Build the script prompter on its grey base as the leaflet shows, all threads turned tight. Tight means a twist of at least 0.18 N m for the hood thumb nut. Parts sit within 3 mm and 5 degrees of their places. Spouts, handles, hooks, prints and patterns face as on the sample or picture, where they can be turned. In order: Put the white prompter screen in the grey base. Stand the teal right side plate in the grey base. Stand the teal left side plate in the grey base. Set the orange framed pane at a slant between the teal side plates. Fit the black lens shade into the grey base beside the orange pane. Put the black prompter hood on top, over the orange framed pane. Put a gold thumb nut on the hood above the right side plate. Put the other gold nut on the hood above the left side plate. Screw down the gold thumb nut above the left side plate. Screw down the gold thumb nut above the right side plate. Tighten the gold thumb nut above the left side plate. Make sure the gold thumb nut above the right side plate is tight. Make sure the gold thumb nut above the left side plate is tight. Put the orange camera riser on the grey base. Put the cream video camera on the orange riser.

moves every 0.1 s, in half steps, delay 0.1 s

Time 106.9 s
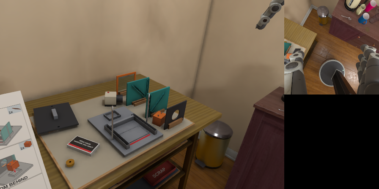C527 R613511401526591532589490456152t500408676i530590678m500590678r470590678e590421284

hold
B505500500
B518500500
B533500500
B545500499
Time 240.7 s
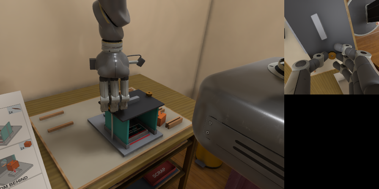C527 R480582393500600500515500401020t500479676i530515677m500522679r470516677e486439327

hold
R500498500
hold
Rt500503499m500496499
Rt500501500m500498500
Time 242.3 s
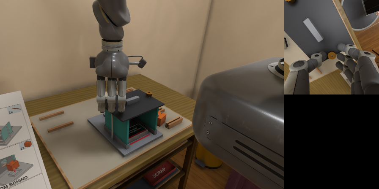C527 R480581393500600500512500401029t500473676i530524678m500526678r470524678e486439326

R502458501500418500500
R503468502500400500500
R506482505500394500500
R508494506498394499500
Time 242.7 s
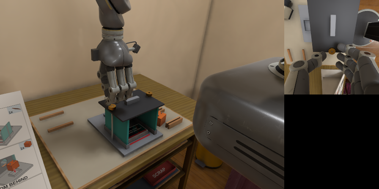C527 R480573393500600500578500437029t500473676i530525678m500525678r470524678e497428331

R513500510498394499500
R516500512500394500500
R518500513499394502500m500499500
R521500516499394502500
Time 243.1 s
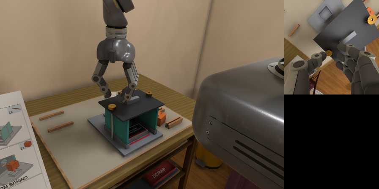C527 R484573396500600500599500514029t500473676i530525678m500525678r470524678e505424342

R523500520500392500500
R525500519500392500500
R527498521500394500500
R530498523500394500500
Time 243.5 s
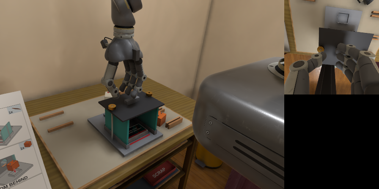C527 R489573400500600500556500583028t500473676i530525678m500525678r470524678e514421351

R531500526500394500500
R531500526500394500500
R531500526500394500500
R531500526500392500500
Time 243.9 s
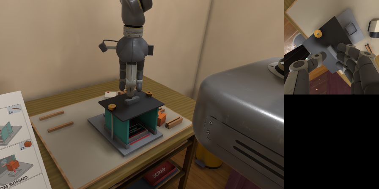C527 R496573406500600500477500597028t500473676i530525678m500525678r470524678e525420361

R531500526500392500500
R531500526498394499500
R529500525498394499500
R529500525500394500500
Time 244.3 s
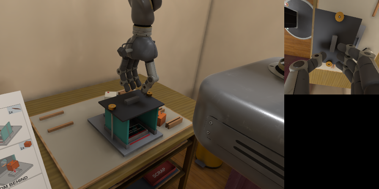C527 R502573411500600500413500549028t500473676i530525678m500525678r470524678e536421369

R527500523500394500500
R524500521500394500500
R523500520500394500500
R520500517500392500500
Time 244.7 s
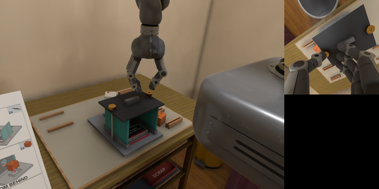C527 R508573416500600500405500469028t500473676i530525678m500525678r470524678e547422375

R516500515500394500500
R515500514500394500500
R510500510500392500500
R507502508500394500500
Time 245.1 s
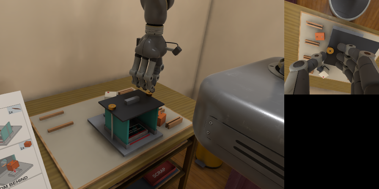C527 R511573419500600500459500409028t500473676i530525678m500525678r470524678e557425380

R505508504500408500500
R502514501500426500500
R500520500500450500500
R498526499500474500500
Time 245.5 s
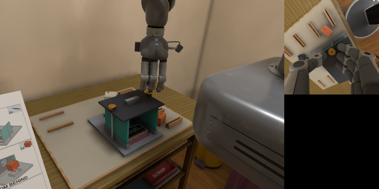C527 R512576420500600500515500401028t500473676i530525678m500525678r470524678e562429384

R500530500500490500500
R500528500
R499516502
hold
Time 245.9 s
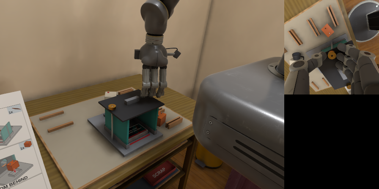C527 R512581420500600500520500402028t500473676i530525678m500525678r470524678e561432387

hold
R501500498t500505499i500497500m500496500r500498500
R500500500500504500500t500506499i500496500m500495500r500496500
R500500500500532500500i500496501m500495500
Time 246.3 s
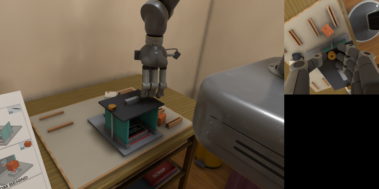C527 R512581420500600500518500402024t500476676i530522678m500523678r470523678e560432387

R500500500500562500500t500501500i500496500m500500499r500496500
R498500499500586500500t500509497i500496499m500494498r500497499
R501500498500604500500t500519492i500492496m500489496r500492497
R503500500500612500500t500523489i500490495m500486495r500491496
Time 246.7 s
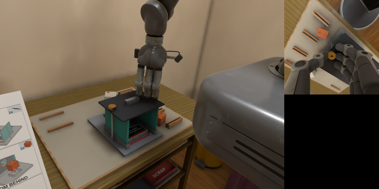C527 R512581420500600500457500410019t500480675i530517677m500522678r470518677e554430384

R501498496500614500500t500519491i500494497
R499498494500616500500t500517493i500497499m500485495r500497499
R496498495500616500500t500516494i500499501
R496498495498614499500t500515494i500500501r500500501
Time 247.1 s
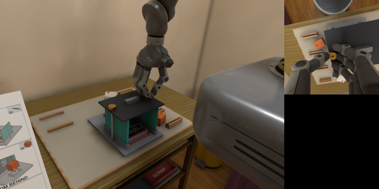C527 R512581420500600500406500466018t500482674i530511674m500523678r470511674e548428382

R496498495498614499500t500515494m500485496
R495498496500616500500t500513495i500501500m500487496r500501501
R495500496500616500500t500510496i500502501m500488497r500502501
R496500499500614500500t500509497i500503501m500489497r500503501
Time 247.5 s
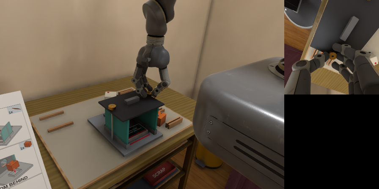C527 R512581419500600500420500560018t500481675i530511675m500523678r470512675e537427376

R496500499500616500500t500507497i500503501m500490497r500503501
R496500499500616500500t500506498i500503501r500503501
R496500499500614500500
R497500500500614500500t500506498i500502501
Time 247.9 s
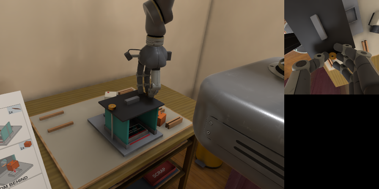C527 R512581419500600500497500600019t500480675i530515676m500523678r470515676e528427372

R497500500500616500500
R497500500500616500500
R499500502500614500500t500507498e459510481
R499500502498614499500
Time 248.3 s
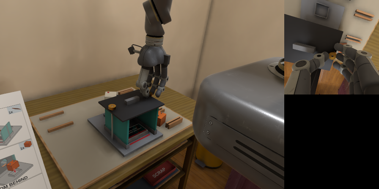C527 R511581419500600500576500565019t500480675i530516677m500523678r470516676e519428367

R499500502500614500500
R499500502500614500500
R502500501500614500500t500506498m500492498
R502500501501614498500t500505498r500501500
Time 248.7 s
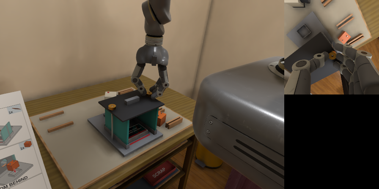C527 R511581419499600500598501483019t500480676i530516677m500522678r470516676e508432362

R502502501500616497500
R502502501500614500500r500501501
R503500500500614500500m500492498
R503500500500614500500e458532473
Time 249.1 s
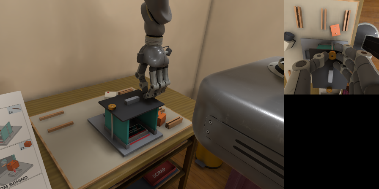C527 R511581420500600500548500412019t500480676i530516677m500522678r470517677e497439355

R501502498500614500500
R501500498500600500500
R501500498500580500500
R501502498500546500500
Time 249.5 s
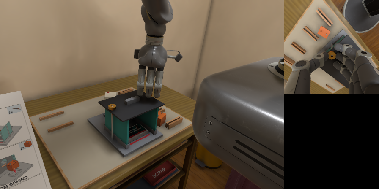C527 R512581420500600500474500403019t500479676i530516677m500522679r470517677e489446350

Rt500505499i500501501r500501500
R501500498500502500500
Rm500493498
Rt500504498i500501500m500494498
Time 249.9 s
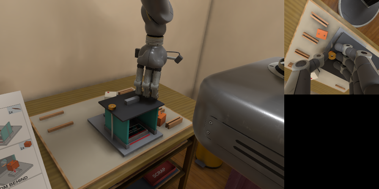C527 R512581420500600501468500405019t500479676i530517678m500522679r470518677e488447349

Rt500503499m500495499
Rt500501500m500498500
Rt500499500m500501500
Rt500498500i500502500m500502500r500502500
Rt500497500i500503500m500503500r500504500
Rt500496500i500505500m500504500r500505500
Rt500496499i500505500m500502499r500504500
Ri500504500r500503500
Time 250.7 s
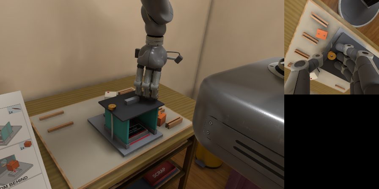C527 R512581420500600500468500405027t500475676i530521677m500525679r470522677e488447349

R499500502500496500500t500499500r500502501
R499498502500472500500i500502501
R500494500500444500500
R500494500500418500500
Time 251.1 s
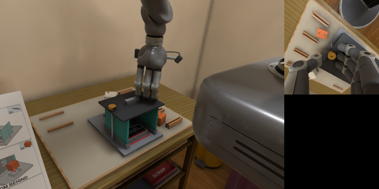C527 R512581420500600500477500403029t500473676i530524678m500525678r470524678e489446350

R498496499500400500500
R497498500500392500500
R500498500500392500500
R500498500500392500500
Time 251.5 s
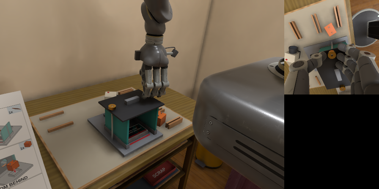C527 R511581420500600500556500417029t500473676i530525678m500525678r470525678e500437356

R500500500500392500500
R500500500500394500500e548474529
R498500499500394500500
R501498498500392500500
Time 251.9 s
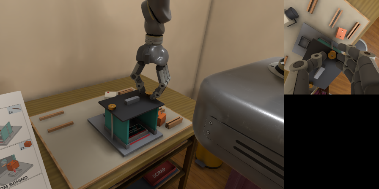C527 R511580420500600500599500485029t500473676i530525678m500525678r470525678e510431362

R501500498500392500500
R501500498500392500500m500499500
R501500498500392500500
R501498498500394500500
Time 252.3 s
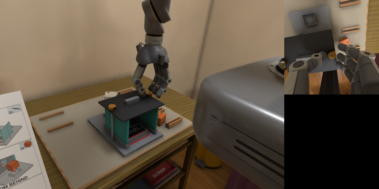C527 R511581419500600500577500564029t500473676i530525678m500525678r470525678e519428367

R501500498500394500500
R501500498497392500500
R502500501498392499500
R502500501500392500500
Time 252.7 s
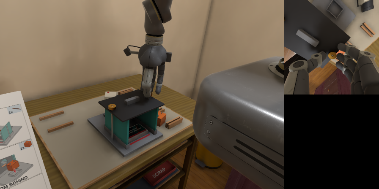C527 R512580419500600500504500600028t500473676i530525678m500525678r470525678e528426371

R501500498499394502500
R503500500499394502500
R502500501500392500500
R500500500500392500500
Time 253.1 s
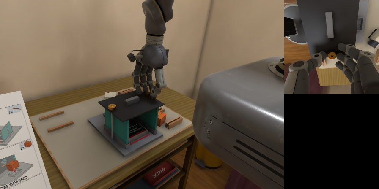C527 R512580419500600500429500570028t500473676i530525678m500525678r470525678e537426376

R500500500500394500500
R502500501500394500500
R502500501500392500500
R499500502500392500500
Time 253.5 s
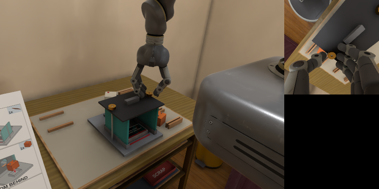C527 R512580419500600500400500494028t500473676i530525678m500525678r470525678e545427380

R499500502500392500500
R499500502500394500500
R499502502500394500500
R500504500500392500500
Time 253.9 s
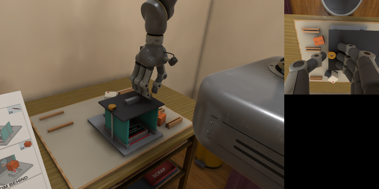C527 R512580420500600500437500422028t500473676i530525678m500525678r470525678e554429384

R500504500500394500500
R500502500500408500500
R499502502500426500500
R498502499500456500500
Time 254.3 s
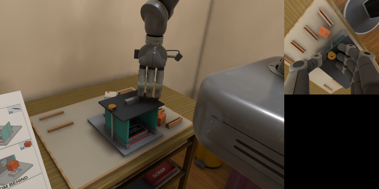C527 R512581420500600500500500400028t500473676i530525678m500525678r470525678e559432386

R498502499500484500500
hold
hold
Rt500504500i500496500m500497500r500496500
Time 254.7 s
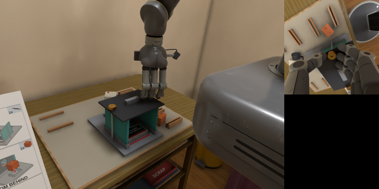C527 R512582420500600500520500402028t500473676i530525678m500525678r470525678e560433387

R500498500500506500500t500505500i500494500m500495500r500494500
R500498500500534500500t500505500i500494500
R502500501500564500500t500503499i500499499m500499499r500499499
R500500500500588500500t500511496i500496498m500494498r500496498
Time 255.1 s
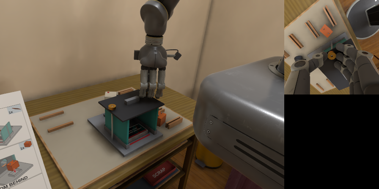C527 R512581420500600500495500400023t500477676i530520678m500523678r470519678e558432386

R501500498500604500500t500519492i500492497m500490497r500492497
R501500498500612500500t500519491i500491497m500489496r500491497
R501500496500614500500i500494498m500488496r500494498
R499498494500614500500t500516494i500496499m500485496r500496499
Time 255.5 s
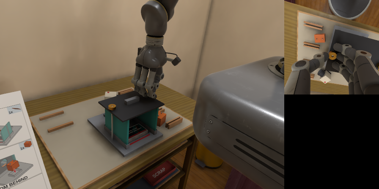C527 R512582420500600500422500437020t500481674i530512675m500524678r470511675e551429383

R498498496500614500500t500514495i500499500m500485496r500499500
R496498495500614500500t500513495
R496500495500616500500t500512496i500501501m500487497r500501501
R497500498500616500500t500510497i500502501m500489497r500502501
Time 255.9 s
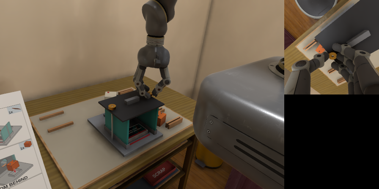C527 R513582419500600500402500521020t500481675i530511675m500524679r470510675e542427379

R497498498500614500500t500508497i500503501m500490497r500503501
R496500499500614500500t500506498i500503501m500491498r500503501
R496500499500614500500t500504499i500504501m500492498r500504501
R496500499500616500500t500504499m500493498r500503501
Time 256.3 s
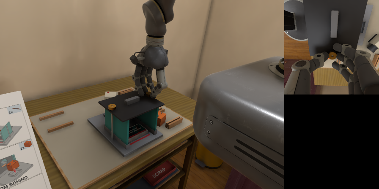C527 R512581419500600500454500589021t500479676i530514676m500523679r470514676e533426375

R496500499500616500500m500493498
R497500500500614500500m500492498
R497502500500614500500
R497502500500616500500
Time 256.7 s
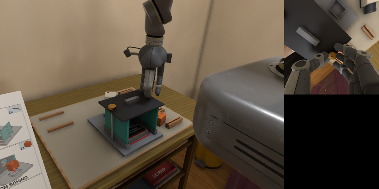C527 R512581419500600500540500592021t500479676i530516677m500523679r470515677e524427370

R499500502500616500500
R499500502500614500500
R499502502500614500500
R499502502500616500500
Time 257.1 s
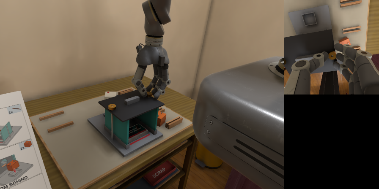C527 R511581419500600500597500526021t500479676i530516677m500523679r470515677e514430365

R500502500500614500500
R502500501500614500500
R502502501498614499500t500504498
R502502501498614499500
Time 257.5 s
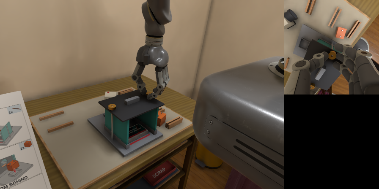C527 R511581420499600500587501451021t500479676i530516677m500523679r470515677e506433360

R502500501501616498500
R501502498501616498500t500506498m500492497
R501502498500612500500t500509497i500498500m500491497r500498500
R503500500500598500500t500510497m500491497
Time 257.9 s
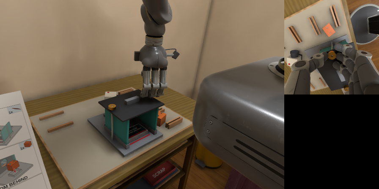C527 R512582420500600500506500400021t500478676i530515677m500522678r470515677e492443352

R501500498500580500500e475526483
R501500498500548500500t500509497
Rt500507498m500492498
Rt500506498i500501500r500501500
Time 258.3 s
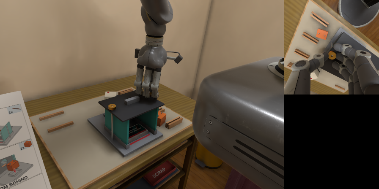C527 R512582420500600500468500405021t500479676i530514677m500523678r470513677e488447350

Rt500505499i500502501m500493498r500502501
Rt500503499m500495498r500502500
Rt500502500i500499500m500498500r500500499
Rt500500499i500499499m500501500r500499499
Rt500498499i500501499m500502500r500501500
Rt500497500i500503500m500503500r500503501
Rt500496500i500505501m500504500r500505501
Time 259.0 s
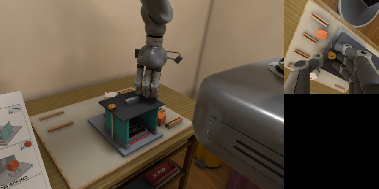C527 R512582420500600500468500405026t500476676i530516676m500525679r470515677e488447349

Rt500496500i500507501m500502500r500508501
Rt500498500i500507501m500499499r500507501
Rr500505501
hold
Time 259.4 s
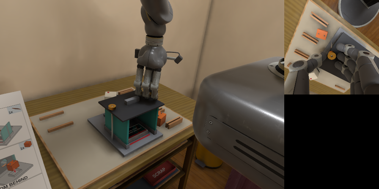C527 R512582420500600500468500405030t500473676i530523678m500526678r470523678e488447349

R500500500500498500500i500502500r500502500
R500498500500474500500
R500496500500444500500
R500494500500418500500
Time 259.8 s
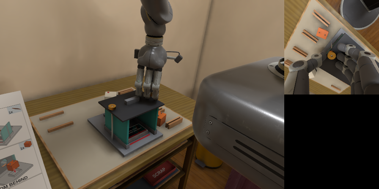C527 R512581420500600500489500401029t500473676i530525678m500525678r470525678e490444351

R500496500500400500500
R497498500500392500500
R497498500500392500500
R500498500500392500500
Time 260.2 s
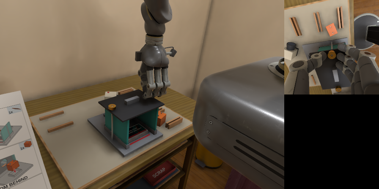C527 R511581420500600500564500423029t500473676i530525678m500525678r470525678e499437356

R501500498500392500500
R500500500500392500500
R498500499500392500500
R498500499500392500500
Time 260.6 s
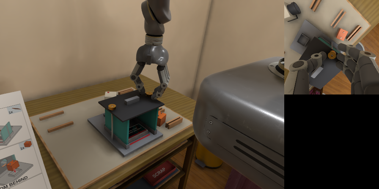C527 R511581419500600500600500496029t500473676i530525678m500525678r470525678e509431362

R501500498500392500500
R501498498500394500500
R501498498500394500500
R501500498499392502500
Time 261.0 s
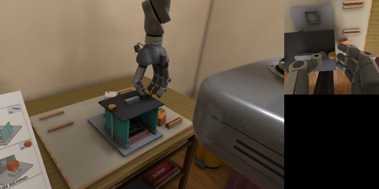C527 R511581419500600501570499571029t500473676i530525678m500525678r470525678e519428367

R503500500498392499500
R502500501500394500500
R500500500500394500500
R503500500500392500500
